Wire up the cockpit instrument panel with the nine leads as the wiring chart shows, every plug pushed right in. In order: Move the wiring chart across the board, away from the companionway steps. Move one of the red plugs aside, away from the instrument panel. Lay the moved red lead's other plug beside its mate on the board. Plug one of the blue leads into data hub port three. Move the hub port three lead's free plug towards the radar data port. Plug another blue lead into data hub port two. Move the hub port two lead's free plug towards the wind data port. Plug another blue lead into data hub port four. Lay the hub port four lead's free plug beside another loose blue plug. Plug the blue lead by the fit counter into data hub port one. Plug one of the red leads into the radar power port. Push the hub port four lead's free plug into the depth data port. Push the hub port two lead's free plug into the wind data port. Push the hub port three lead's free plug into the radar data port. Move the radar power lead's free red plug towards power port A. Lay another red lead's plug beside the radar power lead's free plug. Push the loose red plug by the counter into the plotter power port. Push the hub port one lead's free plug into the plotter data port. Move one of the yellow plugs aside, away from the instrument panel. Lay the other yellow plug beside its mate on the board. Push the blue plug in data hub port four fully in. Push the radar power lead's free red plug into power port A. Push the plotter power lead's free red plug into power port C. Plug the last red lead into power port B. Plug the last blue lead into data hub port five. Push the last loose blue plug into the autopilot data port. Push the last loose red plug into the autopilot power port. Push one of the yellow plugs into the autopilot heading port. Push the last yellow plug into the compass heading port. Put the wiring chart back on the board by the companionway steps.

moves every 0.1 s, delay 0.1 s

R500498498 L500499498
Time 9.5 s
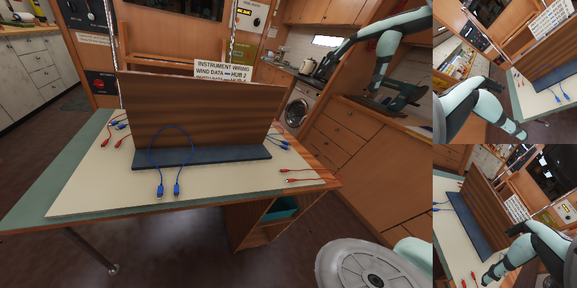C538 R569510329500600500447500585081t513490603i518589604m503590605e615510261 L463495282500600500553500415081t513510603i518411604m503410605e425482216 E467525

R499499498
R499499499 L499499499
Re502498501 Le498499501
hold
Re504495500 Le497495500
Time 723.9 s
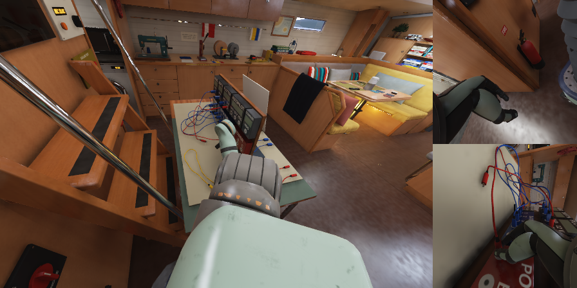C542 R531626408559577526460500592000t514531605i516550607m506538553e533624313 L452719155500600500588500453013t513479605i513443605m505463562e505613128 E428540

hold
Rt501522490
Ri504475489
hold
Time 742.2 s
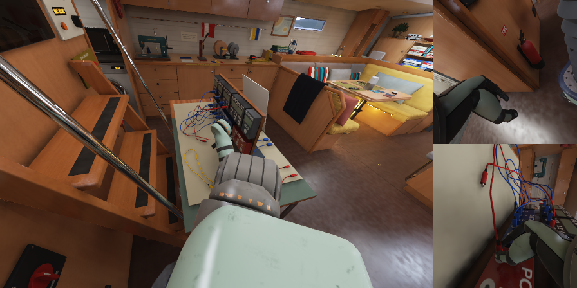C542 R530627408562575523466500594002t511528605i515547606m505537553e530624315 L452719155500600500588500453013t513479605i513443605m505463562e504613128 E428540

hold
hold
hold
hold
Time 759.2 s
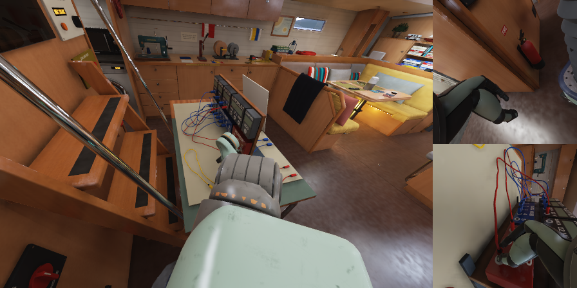C542 R536626385562576520470500595001t504526604i514543605m506538553e537627295 L452719156500600500588500453013t513479605i513443605m505463562e505613128 E428540

hold
hold
hold
hold
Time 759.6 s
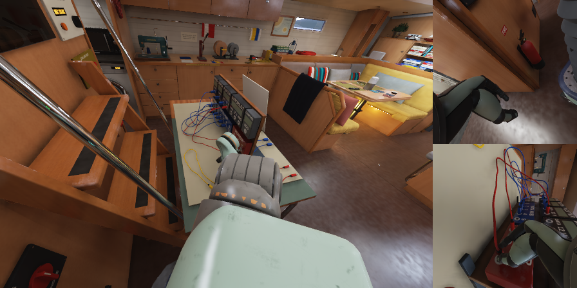C542 R536626385562576520470500595001t505526604i515542605m506538553e537627295 L452719156500600500588500453013t513479605i513443605m505463562e504613128 E428540

Rt511521494i502485493
hold
hold
R501500500
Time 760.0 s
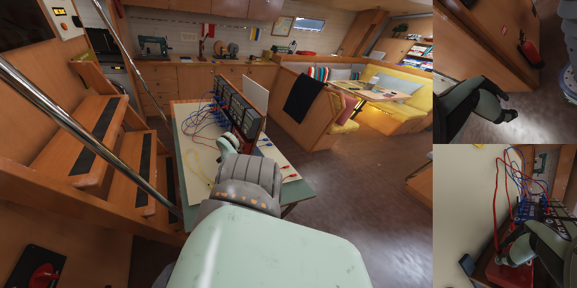C542 R536626385562576520470500595002t505525604i514542605m506538553e537627295 L452719156500600500588500453013t513479605i513443605m505463562e505613128 E428540

R499499499t512522493
R497499499
R495499498t512519494i502488495
R495499498t510514496i501492497
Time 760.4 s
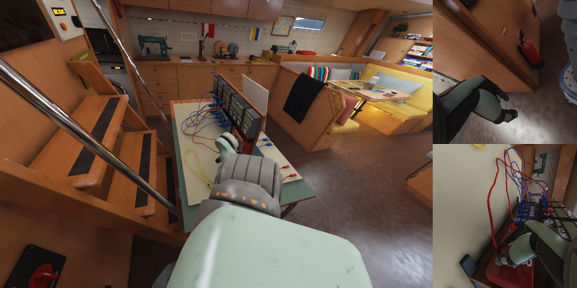C542 R535627384562576520470500595003t507525605i514543605m506538553e536628294 L451719155500600500588500453013t513479605i513443605m505463562e504613128 E428540

R496499499t508512497i501493498
R497499500t504512497i502491497
Rt501511497i502489496
Rt499510497i502488496
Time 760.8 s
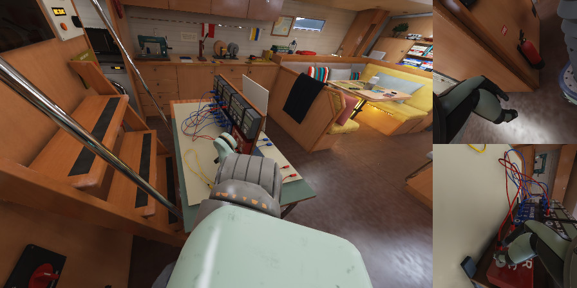C542 R534627384562576520470500595003t514526605i513547606m506538553e535628294 L452719155500600500588500453013t513479605i513443605m505463562e504613128 E428540

hold
hold
hold
Rt499510497
